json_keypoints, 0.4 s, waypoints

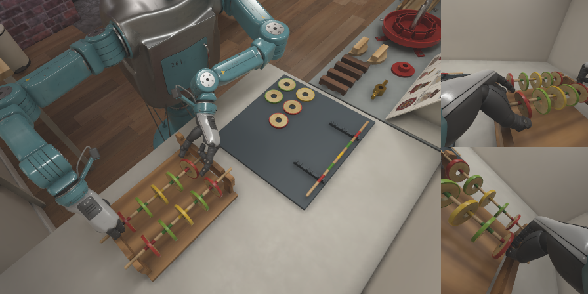R 580 -481 105, 0 0 -100, 99 12 0, 0, tips 15 39 124, 16 54 126, 6 44 67. L 551 -238 108, 9 -76 -64, -99 -12 0, 48, tips 15 -4 124, 15 -88 126, 6 -45 66. Base. Camera 921 -379 742, -47 30 -83, 62 78 -7
{"right": {"points": [579.8, -481.0, 224.5, 570.1, -482.1, 104.5, 589.9, -479.8, 104.5], "thumb": [15.3, 38.8, 124.3], "index": [16.5, 53.6, 125.7], "middle": [6.3, 43.6, 66.9]}, "left": {"points": [539.3, -146.1, 184.4, 517.0, -241.6, 107.4, 584.1, -233.5, 107.6], "thumb": [15.1, -3.9, 124.5], "index": [15.0, -88.5, 125.6], "middle": [6.3, -44.6, 66.2]}, "base": [0.0, 0.0, 0.000]}

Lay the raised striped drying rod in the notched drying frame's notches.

{"right": {"points": [579.9, -481.8, 225.3, 570.3, -482.3, 105.3, 590.1, -479.9, 105.4], "thumb": [15.6, 43.5, 123.0], "index": [17.3, 48.3, 124.1], "middle": [6.3, 43.6, 66.7]}, "left": {"points": [543.7, -113.0, 219.7, 521.4, -209.0, 143.5, 588.1, -200.8, 143.2], "thumb": [15.3, -3.7, 124.5], "index": [15.0, -89.6, 125.6], "middle": [6.5, -43.6, 70.2]}, "base": [0.0, 0.1, 0.000]}
